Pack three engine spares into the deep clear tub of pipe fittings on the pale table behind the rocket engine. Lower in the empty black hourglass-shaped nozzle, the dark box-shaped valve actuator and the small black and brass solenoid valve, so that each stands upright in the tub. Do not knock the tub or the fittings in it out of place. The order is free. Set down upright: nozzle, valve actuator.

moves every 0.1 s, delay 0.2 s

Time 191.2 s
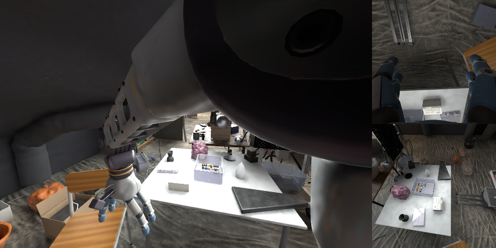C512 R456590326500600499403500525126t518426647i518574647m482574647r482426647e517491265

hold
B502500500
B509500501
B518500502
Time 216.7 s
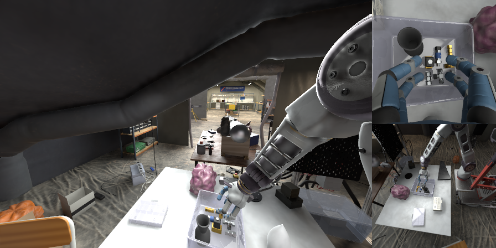C512 R541617363461587530532483593044t519470647i518530646m482529646r482471647e557493281

R514493505498504500500t500497500i500503500m500504500r500496500
R530486511496508500500t500493500i500507500m500507500r500493500
R543482516495511500500t500491500i500510500m500510500r500490500
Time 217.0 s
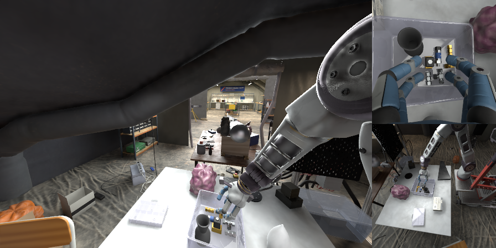C512 R541617363461587530532483593044t519470647i518530646m482529646r482471647e557493281

R547482517495512499500t500489500i500511500m500511500r500489500
R551483518495513499500t500489500i500512500m500512500r500488500
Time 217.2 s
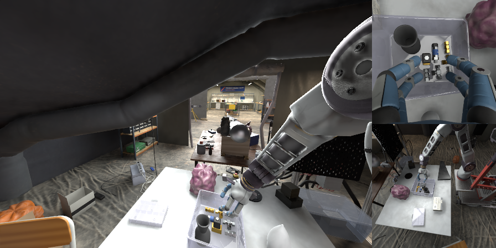C512 R549614366463588529539486591052t519466647i518534647m482534646r482467647e560493281

R552485519495513499500t500492500m500509500r500491500
R553489519495514499500
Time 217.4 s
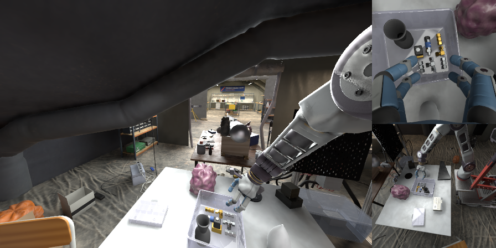C512 R557611368465589529545489589062t519461647i518539647m482539647r482462647e562493281

R552491519495514499500
R552493519495514499500
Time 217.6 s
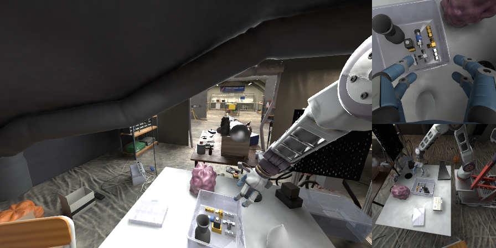C512 R570607373469591529555492583076t519454647i518546647m482546647r482454647e567495283

R553495520495515499500
R553497519496515499500
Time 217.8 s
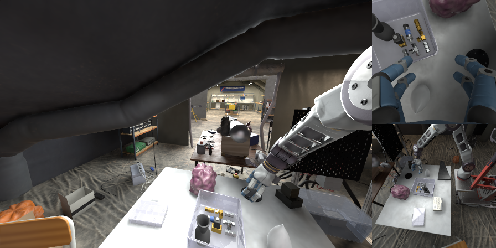C512 R581605377472592528563495577078t519453647i518547647m482547647r482453647e571498286

R553499519496515499500
R553501519497514499500
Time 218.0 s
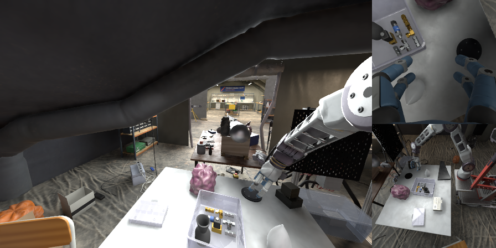C512 R593604381476593528571498570078t519453647i518547647m482547647r482453647e576501289

R553503520497514499500
R553505519497515499500
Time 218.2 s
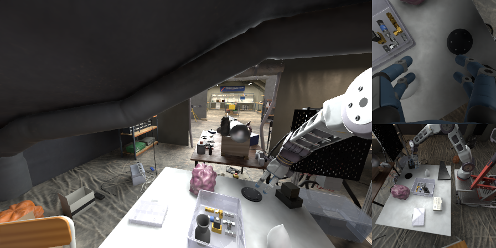C512 R604604385479594527578499562078t519453647i518547647m482547647r482453647e581505293

R553507519497515498500
R552509519497515498500
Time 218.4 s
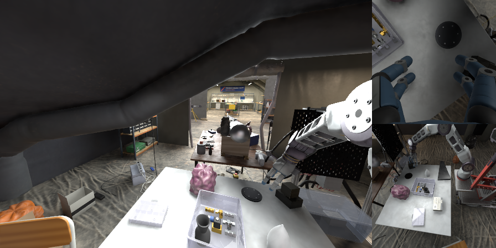C512 R615605389482595527584500554078t519453647i518547647m482547647r482453647e586511297

R551512519498515499500
R551515518499514499500
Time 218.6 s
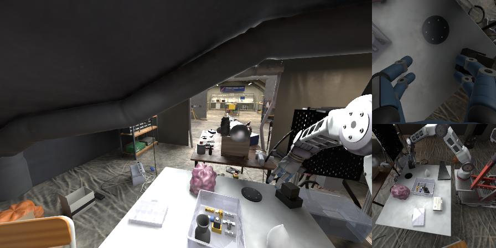C512 R624606392485595526588501547078t519453647i518547647m482547647r482453647e589514299

R549517517499514498500
R542517515499512498500
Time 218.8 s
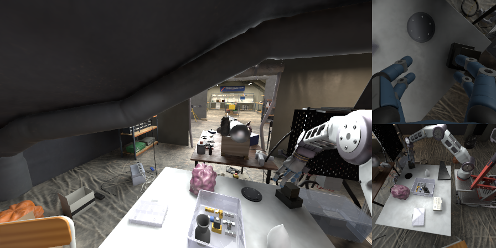C512 R634608396489596526593501537078t519453647i518547647m482547647r482453647e594521303

R533515512499509499500
R519509507500505500500
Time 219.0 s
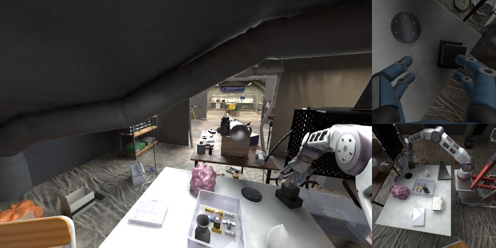C512 R647613400493596526597500525078t519453647i518547647m482547647r482453647e601534308

R506504503500502500500
hold
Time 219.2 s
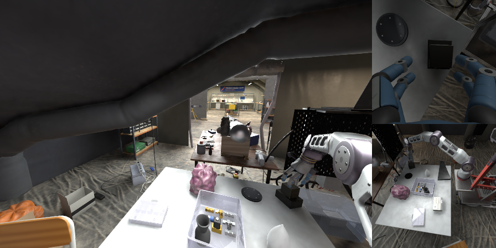C512 R654616402494597525598501520078t519453647i518547647m482547647r482453647e604540310

R500500500500500499500
hold
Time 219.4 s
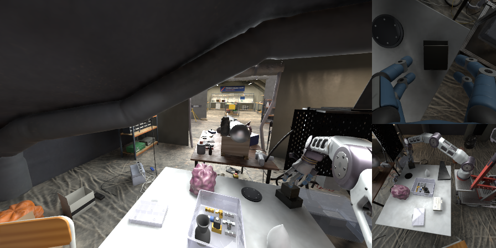C512 R654616403495597525598501519078t519453647i518547647m482547647r482453647e604541310

hold
R500510506500502500500
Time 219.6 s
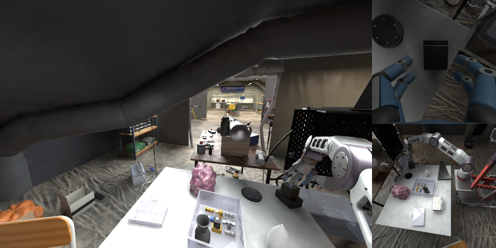C512 R654616403495597525598500519078t519453647i518547647m482547647r482453647e604540310

R500520511500503500500
R500529511
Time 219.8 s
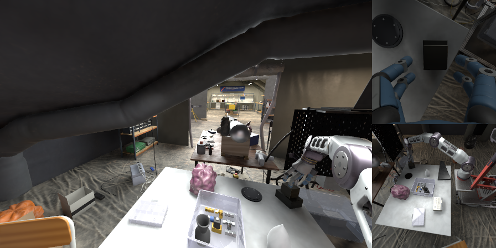C512 R654616403495597525598500519078t519453647i518547647m482547647r482453647e604540310

R500528507500501500500
R500526504
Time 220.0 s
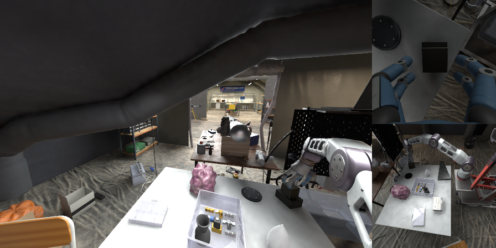C512 R654620405496597525599500517078t519453647i518547647m482547647r482453647e604544312

R500520502
R500511501
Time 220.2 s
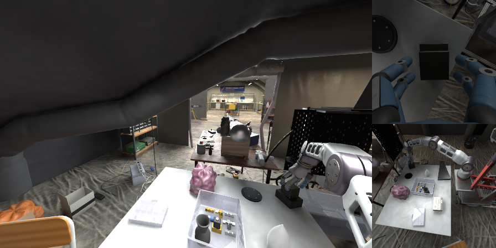C512 R654627407496597525599500516078t519453647i518547647m482547647r482453647e605549314

hold
hold
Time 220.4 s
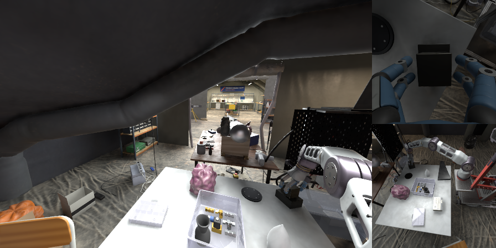C512 R654631407496597525599500516078t519453647i518547647m482547647r482453647e605551315

hold
Rt500502500i500498500m500498500r500501500
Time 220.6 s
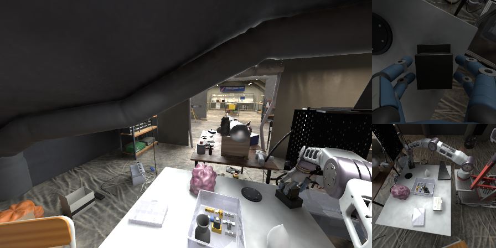C512 R654631407496597525599500516078t519453647i518547647m482547647r482453647e605551315

Rt500505500i500495500m500495500r500505500
Rt500508500i500491500m500491500r500508500
Rt500510500i500489500m500489500r500511500
Rt500507500i500493500m500493500r500507500
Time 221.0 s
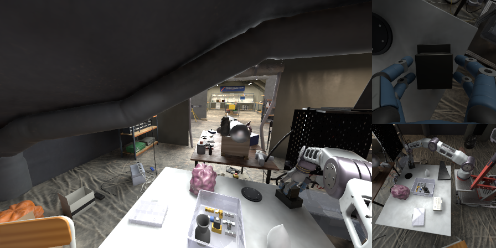C512 R654631407496597525599500516072t519456647i518544647m482544647r482456647e605551315

Rt500509498i500486498m500486498r500514498
Rt500521494i500468491m500469491r500531491
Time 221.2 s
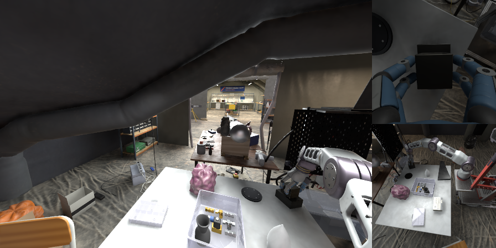C512 R654631407496597525599500516059t519462647i518538647m482538647r482462647e605551315

Rt500534488i500452480m500452480r500547480
R500497500t500535487i500451478m500451478r500548478
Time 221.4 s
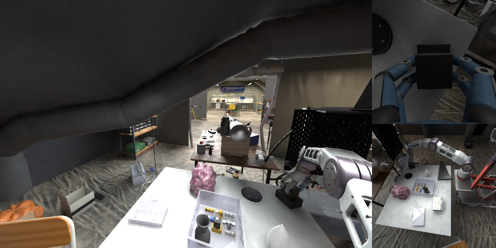C512 R654631407496597525599500516054t519465646i518535646m482535646r482465646e605551315

R500482500t500532488i500454480m500454480r500545480
R498465499t500530490i500457483m500457483r500542483
R490452495501498500500t500528491i500459484m500459485r500540485
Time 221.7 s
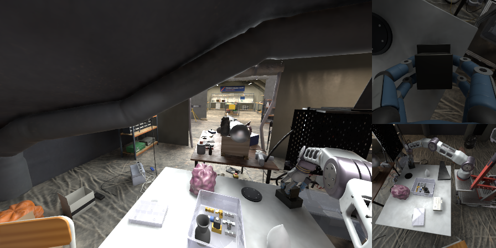C512 R654631407496597525599500516053t519466646i518535646m482535646r482466646e605550315

R479451488500494500500t500527492i500460486m500460486r500539486
R467458482499491499500t500526492i500461486m500461486r500538486
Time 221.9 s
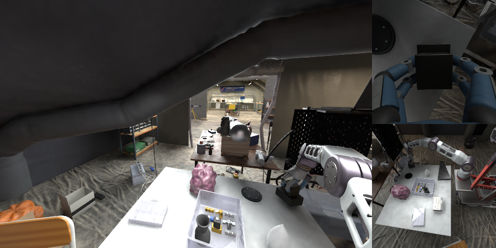C512 R654625407496597525599500516053t519466646i518535646m482535646r482466646e605548314

R459469477498489499500m500462487r500537487
R454480475498487500500t500525493i500462487
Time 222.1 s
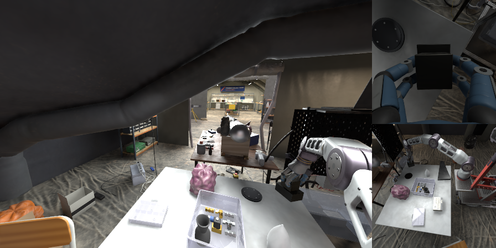C512 R650616405495597525598500519053t519466646i518535646m482535646r482466646e602539311

R453483474499487500500
R452486474499487500500
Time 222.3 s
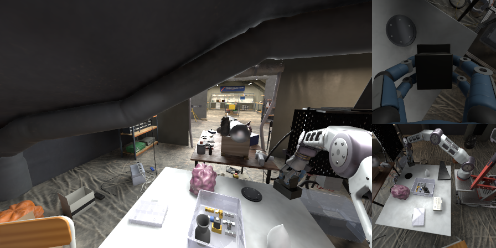C512 R639608399494597523596499529053t519466646i518535646m482535646r482466646e594523305

R451487474499486500500
R451489474499486500500
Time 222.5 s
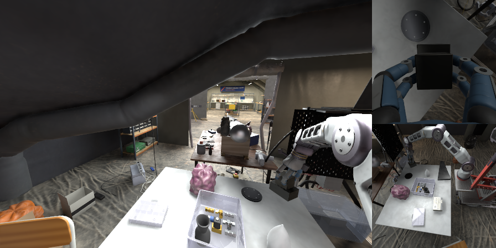C512 R632606395492597522593499536053t519466646i518535646m482535646r482466646e591519303

R451489473499487500500
R451490473499487500500
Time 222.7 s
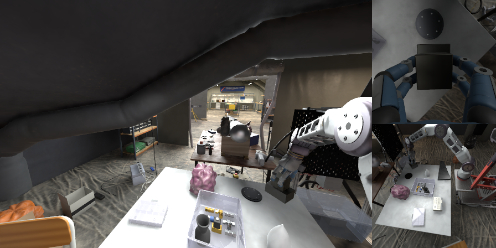C512 R621604389490597521589499545053t519466646i518535646m482535646r482465646e585511298

R451491474499486500500
R451492474499486501500
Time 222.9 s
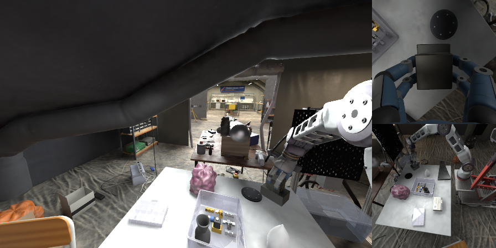C512 R608602382488597519583499555053t519466646i518535646m482535646r482465646e577502291

R451492474499487501500
R451492473499487501500
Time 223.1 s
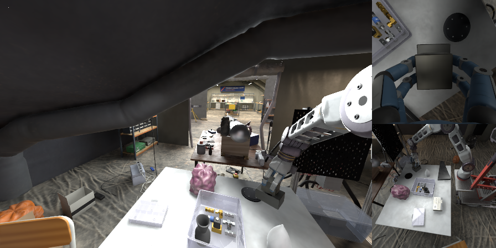C512 R598601377486597518577499564053t519466646i518535646m482535646r482465646e572498286

R450493473499486501500
R451495473500486501500
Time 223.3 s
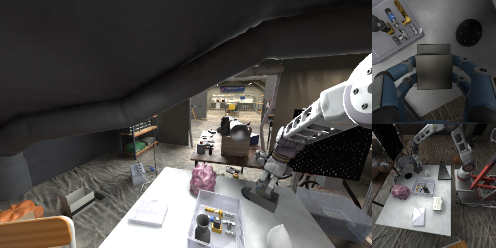C512 R588599371484597516571500571053t519466646i518535646m482535646r482465646e567494282

R451496474500487501500
R451496474500487501500
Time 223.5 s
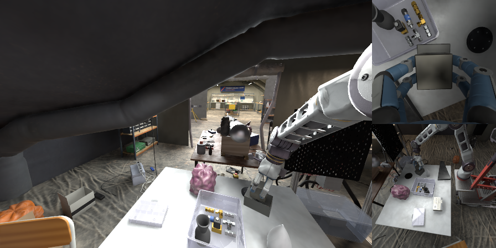C512 R580599367483597514565500576053t519466646i518535646m482535646r482465646e565493279

R450497473500486502500
R451499473501486502500
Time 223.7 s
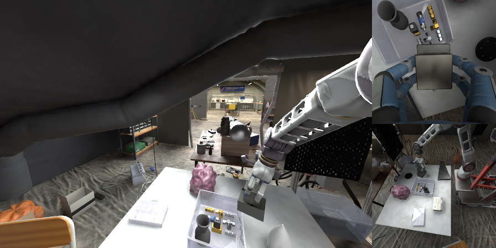C512 R567598360481597513556500583053t519466646i518535646m482535646r482465646e559489272

R453501474501487502500
R458501478500489501500
